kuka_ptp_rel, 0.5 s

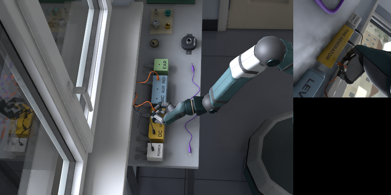R joints -18 42 114 -59 -82, 696 176 68, 93 -32 -19, 33 94 2, 0, tips 16 36 105, 19 54 108, 6 45 63. Torso joints 478. Camera 399 1032 1766, 17 -46 -87, -97 -22 -7

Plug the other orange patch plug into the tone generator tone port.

PTP_REL {A1 0.05, A2 0.56, A3 0.01, A4 -0.54, A5 0.00}
